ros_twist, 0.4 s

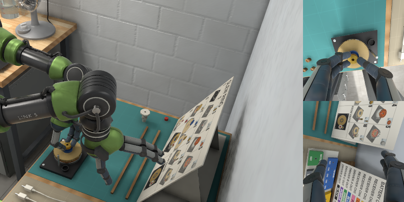R 640 -47 234, 59 19 -78, 75 23 62, 126, tips 0 -75 146, 12 74 147, -12 74 147. L 387 120 62, 1 1 -100, -35 -94 -1, 13, tips 0 16 144, 12 -14 146, -12 -14 146. Camera 736 -551 854, -11 77 -62, 97 23 11

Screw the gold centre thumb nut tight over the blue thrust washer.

right_twist: {linear: {x: 0.000, y: 0.000, z: 0.000}, angular: {x: 0.00, y: 0.00, z: 0.00}}
right_gripper: {position: 0.126}
right_thumb: {thumb_x: 0.000, thumb_y: 0.000, thumb_z: 0.000}
right_index: {index_x: 0.000, index_y: 0.000, index_z: 0.000}
right_middle: {middle_x: 0.000, middle_y: 0.000, middle_z: 0.000}
left_twist: {linear: {x: 0.000, y: 0.000, z: -0.002}, angular: {x: 0.00, y: 0.01, z: 0.10}}
left_gripper: {position: 0.017}
left_thumb: {thumb_x: 0.000, thumb_y: 0.032, thumb_z: 0.010}
left_index: {index_x: 0.000, index_y: -0.031, index_z: 0.010}
left_middle: {middle_x: 0.000, middle_y: -0.025, middle_z: 0.010}
